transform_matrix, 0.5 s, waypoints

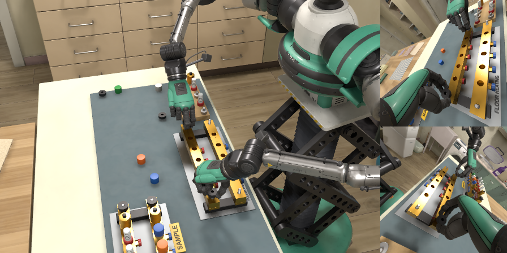R 404 -97 81, -1 -1 -100, 11 99 -1, 20, tips 16 29 124, 24 64 125, 7 64 125, -10 43 56, -22 42 51. L 440 201 84, 0 0 -100, -62 78 0, 19, tips 15 -28 124, 24 -62 125, 6 -61 125, -10 -43 56, -22 -41 51. Base. Camera 746 889 945, -26 -72 -65, -94 34 0
right matrix: -0.994 0.110 -0.008 0.404 0.110 0.994 -0.008 -0.097 0.007 -0.009 -1.000 0.081; gripper: 0.020; thumb: 0.016 0.029 0.124; index: 0.024 0.064 0.125; middle: 0.007 0.064 0.125; ring: -0.010 0.043 0.056; little: -0.022 0.042 0.051
left matrix: -0.782 -0.624 -0.001 0.440 -0.624 0.782 -0.004 0.201 0.004 -0.003 -1.000 0.084; gripper: 0.019; thumb: 0.015 -0.028 0.124; index: 0.024 -0.062 0.125; middle: 0.006 -0.061 0.125; ring: -0.010 -0.043 0.056; little: -0.022 -0.041 0.051
base: 0.000 0.000 0.000

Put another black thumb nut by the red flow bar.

right matrix: -0.995 0.103 -0.010 0.404 0.103 0.995 -0.006 -0.097 0.009 -0.007 -1.000 0.079; gripper: 0.006; thumb: 0.017 0.043 0.120; index: 0.023 0.057 0.124; middle: 0.006 0.058 0.123; ring: -0.010 0.042 0.056; little: -0.021 0.041 0.052
left matrix: -0.777 -0.630 -0.001 0.440 -0.630 0.777 -0.004 0.201 0.003 -0.002 -1.000 0.080; gripper: 0.005; thumb: 0.017 -0.044 0.119; index: 0.023 -0.054 0.123; middle: 0.006 -0.055 0.123; little: -0.022 -0.042 0.051
